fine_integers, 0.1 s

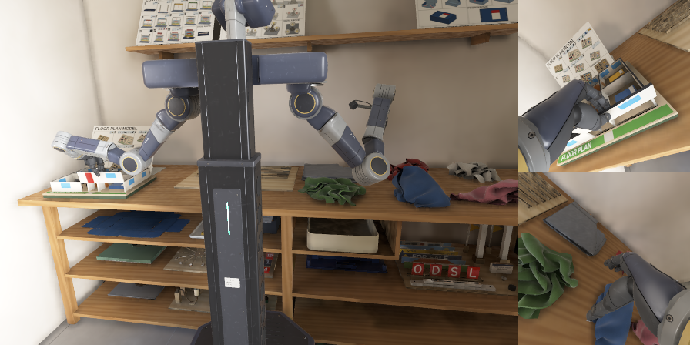R 352 -461 223, 0 0 -100, 100 0 0, 96, tips 15 -12 123, 21 106 124, 4 106 125, -13 107 122, -28 104 102. L 256 715 119, 27 0 -96, -96 -7 -26, 1, tips 14 -38 124, 23 -54 126, 5 -54 125, -10 -43 56, -22 -42 51. Base. Camera -1000 -243 477, 95 17 -26, 17 -98 -3
35161,-46110,22340,-22200,-22204,27,9600,1497,-1205,12306,2111,10566,12424,396,10633,12532,-1253,10669,12162,-2814,10436,10223,25638,71479,11872,-21561,20079,-2939,62,1398,-3839,12400,2347,-5366,12558,528,-5436,12484,-1043,-4278,5569,-2181,-4151,5101,0,0,0

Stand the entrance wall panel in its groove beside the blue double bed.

35179,-46112,22333,-22201,-22204,16,9600,1492,-1200,12307,2112,10562,12425,393,10631,12533,-1256,10666,12164,-2815,10434,10224,25890,71697,10009,-21557,20071,-2921,0,1691,-5763,11651,2089,-4205,12073,594,-4554,12014,-1066,-4308,5528,-2137,-4146,5104,-17,13,1
